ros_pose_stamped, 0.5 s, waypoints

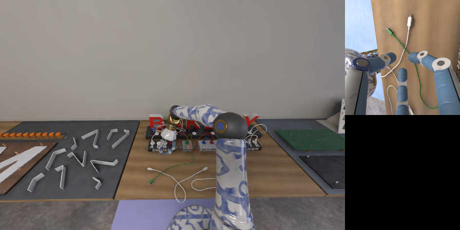R 463 194 142, -38 30 -87, 70 -53 -48, 26, tips 0 -21 147, 18 10 146, -18 11 146. Base. Camera 28 150 716, 82 -2 -58, -2 -100 0
pose: {position: {x: 0.4630, y: 0.1941, z: 0.1421}, orientation: {x: -0.868, y: -0.429, z: 0.107, w: 0.227}}
gripper: {position: 0.0258}
thumb: {thumb_x: 0.0000, thumb_y: -0.0210, thumb_z: 0.1466}
index: {index_x: 0.0183, index_y: 0.0098, index_z: 0.1464}
middle: {middle_x: -0.0180, middle_y: 0.0106, middle_z: 0.1464}
base: {forward: 0.0000, left: 0.0000, turn_left: 0.000}

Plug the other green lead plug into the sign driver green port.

pose: {position: {x: 0.3881, y: 0.2330, z: 0.0498}, orientation: {x: -0.848, y: -0.336, z: 0.152, w: 0.381}}
gripper: {position: 0.0262}
thumb: {thumb_x: 0.0000, thumb_y: -0.0214, thumb_z: 0.1473}
index: {index_x: 0.0185, index_y: 0.0106, index_z: 0.1468}
middle: {middle_x: -0.0182, middle_y: 0.0108, middle_z: 0.1470}
base: {forward: -0.0001, left: 0.0001, turn_left: 0.000}
